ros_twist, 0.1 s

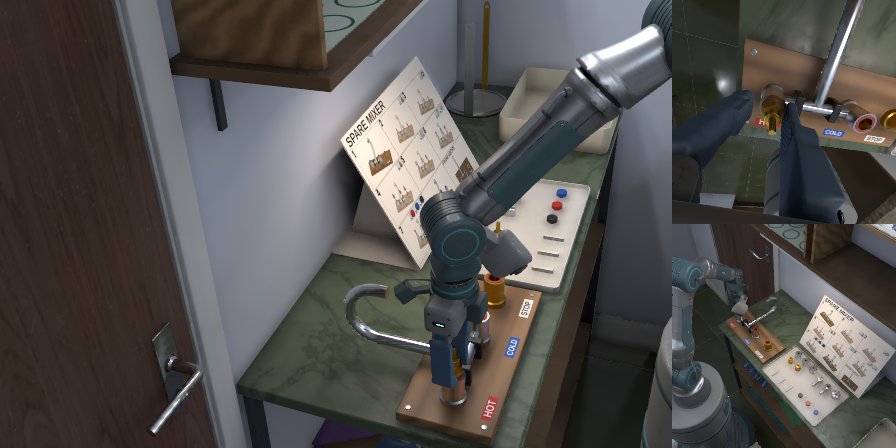R 285 406 92, 3 -6 -100, 45 -89 7, 38. Base. Camera -363 1015 924, 70 -45 -55, -58 -81 -8

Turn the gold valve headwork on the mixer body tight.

twist: {linear: {x: 0.000, y: 0.000, z: 0.000}, angular: {x: 0.00, y: 0.00, z: 0.00}}
gripper: {position: 0.038}
cmd_vel: {linear: {x: 0.000, y: 0.000}, angular: {z: 0.00}}
